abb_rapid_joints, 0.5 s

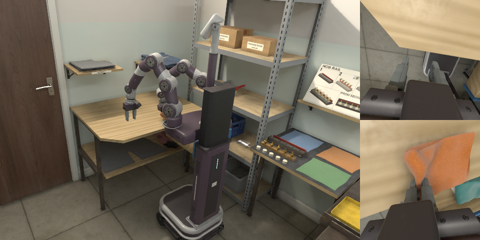R joints -37 40 9 102 -28 39 59, 407 -15 866, 9 -31 -95, 0 -95 31, 11. L joints 27 14 12 121 2 31 -29, 353 332 949, 4 0 -100, 0 -100 0, 45. Torso joints 676. Base. Camera -1127 1117 1744, 69 -58 -43, -62 -78 6
T_ROB_R: MoveAbsJ [-36.5,40.0,9.0,102.0,-28.2,39.2,59.1], vmax, fine, tool0;
T_ROB_R: g_MoveTo 10.8;
T_ROB_L: MoveAbsJ [26.8,14.0,11.9,120.9,2.4,31.1,-28.9], vmax, fine, tool0;
T_ROB_L: g_MoveTo 44.7;
Set_torso [676.0];
Set_base [0.0,0.0,0.0];

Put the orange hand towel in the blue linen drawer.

T_ROB_R: MoveAbsJ [-32.6,32.0,8.2,108.0,-25.0,37.9,52.3], vmax, fine, tool0;
T_ROB_R: g_MoveTo 5.5;
Set_base [0.1,0.0,0.0];
